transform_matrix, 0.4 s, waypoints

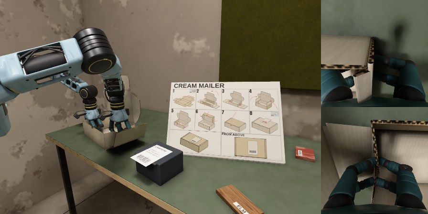R 483 -126 34, 0 0 -100, -1 100 0, 0, tips 19 0 128, 19 13 128, -19 7 106, -19 -7 106. L 465 119 -3, 1 3 -100, 0 100 3, 4, tips 19 2 106, 19 -18 106, -19 -19 106, -19 1 105. Base. Camera 90 -826 374, 66 71 -26, 73 -69 -4
right matrix: -1.000 -0.007 -0.002 0.483 -0.007 1.000 0.001 -0.126 0.002 0.001 -1.000 0.034; gripper: 0.000; thumb: 0.019 0.000 0.128; index: 0.019 0.013 0.128; middle: -0.019 0.007 0.106; ring: -0.019 -0.007 0.106
left matrix: -1.000 -0.003 0.006 0.465 -0.002 1.000 0.026 0.119 -0.006 0.026 -1.000 -0.003; gripper: 0.004; thumb: 0.019 0.002 0.106; index: 0.019 -0.018 0.106; middle: -0.019 -0.019 0.106; ring: -0.019 0.001 0.105
base: 0.000 0.000 0.000

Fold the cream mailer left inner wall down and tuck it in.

right matrix: -1.000 -0.006 0.002 0.484 -0.006 1.000 0.002 -0.126 -0.002 0.002 -1.000 0.033; thumb: 0.018 0.017 0.118; index: 0.019 -0.006 0.119; middle: -0.019 -0.002 0.099; ring: -0.019 0.002 0.099
left matrix: -1.000 -0.005 0.002 0.465 -0.004 0.997 0.073 0.117 -0.002 0.073 -0.997 -0.017; gripper: 0.000; thumb: 0.019 0.000 0.106; index: 0.019 -0.015 0.105; middle: -0.019 -0.016 0.106; ring: -0.019 -0.002 0.105
